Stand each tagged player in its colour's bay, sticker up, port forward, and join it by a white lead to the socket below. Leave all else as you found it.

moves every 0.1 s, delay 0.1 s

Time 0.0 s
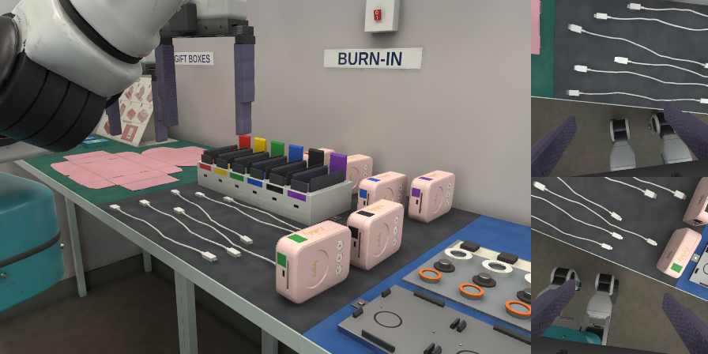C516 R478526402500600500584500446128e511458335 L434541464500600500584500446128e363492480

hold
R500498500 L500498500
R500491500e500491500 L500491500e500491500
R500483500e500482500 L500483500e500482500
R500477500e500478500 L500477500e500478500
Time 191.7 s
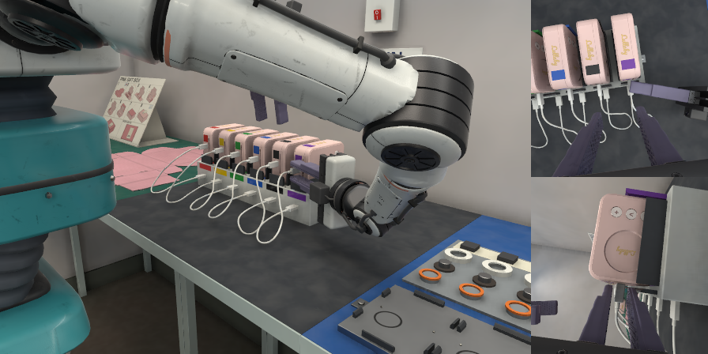C516 R516558463459500591500600500023e533513343 L503532461513598512568500427050e426466483

hold
hold
R505500489
R510500478500500501537
R512499472
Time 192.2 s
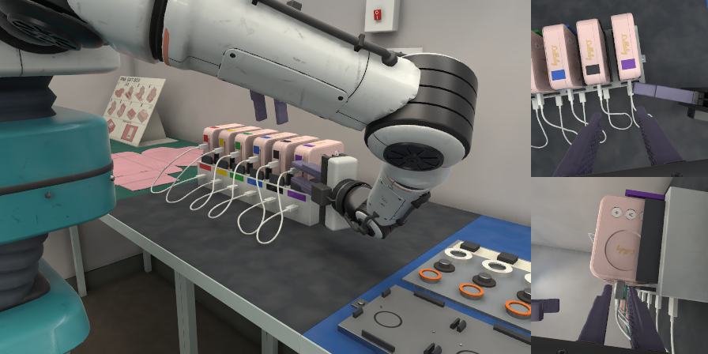C516 R517558460459500591500600500023e533513342 L503532461513598512568500427050e426466483

R510496471
R505486469
R499477468
R495473467
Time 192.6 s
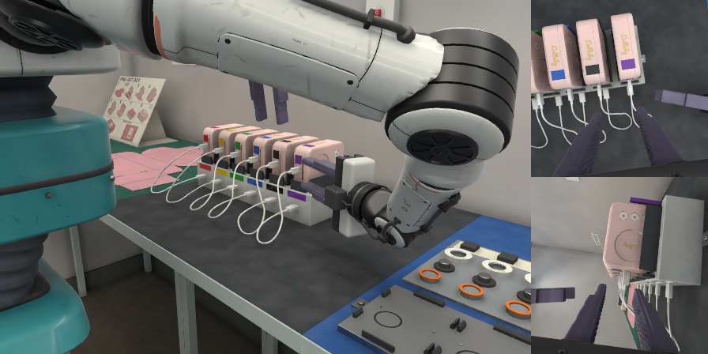C516 R520554447459499591499600500050e535508331 L503532461513598512568500427050e426466483

R493472468
R493474473500499500500
R494479478
R497488488
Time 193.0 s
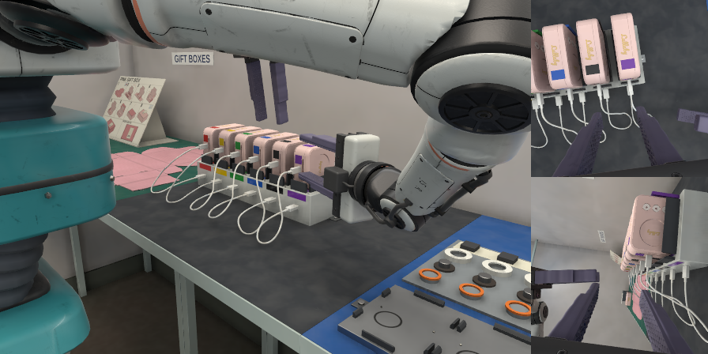C516 R518543434459500591499600500060e533499315 L503532461513598512568500427050e426466483

R499497496
hold
hold
hold
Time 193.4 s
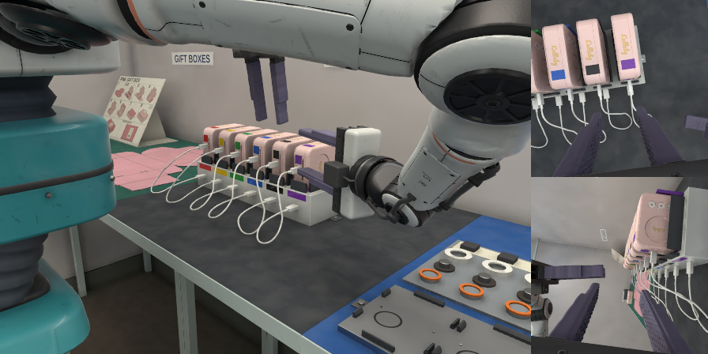C516 R517541432458500591499600500060e532497311 L503532461513598512568500427050e426466483

hold
hold
hold
hold
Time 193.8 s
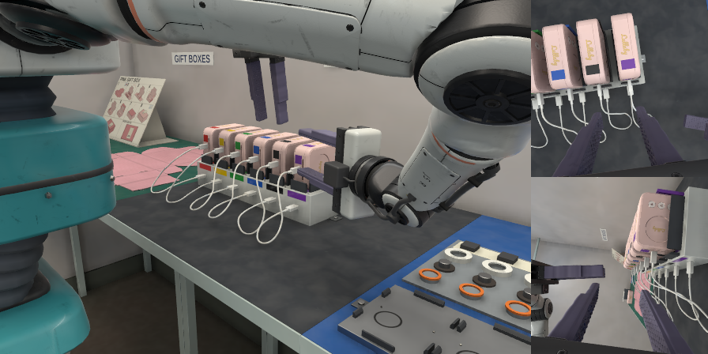C516 R517541432458500591499600500060e532497311 L503532461513598512568500427050e426466483

hold
hold
hold
hold
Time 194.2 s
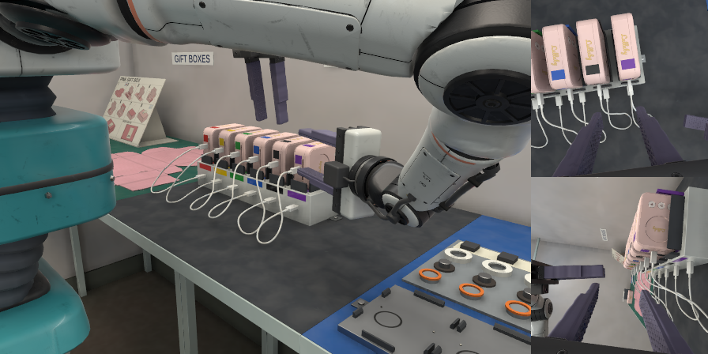C516 R517541432458500591499600500060e532497311 L503532461513598512568500427050e426466483

done
